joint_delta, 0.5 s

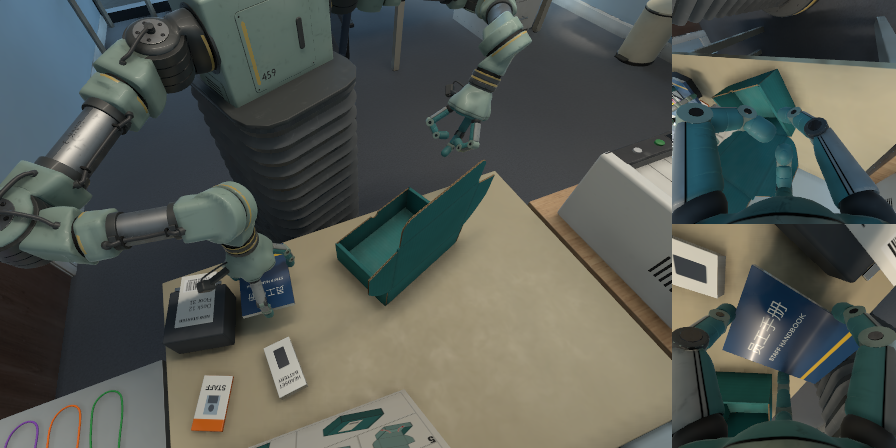R joints 71 64 -85 128 -137 103 58, 369 -297 89, 1 0 -100, -89 45 -1, 116, tips 0 -66 148, 58 32 148, -58 32 148. L joints 67 64 -72 118 122 -81 -13, 410 213 148, 0 -50 -87, -9 86 -50, 9, tips 0 0 147, 16 -9 108, -17 -9 108. Torso joints 370. Base. Camera 725 -347 704, -48 33 -81, 65 76 -7

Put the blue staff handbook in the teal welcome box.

R515494507502510522507485t500507501i481494501m518494501 L500500500500500500500501t500501500i500500500m500500500 B500500500
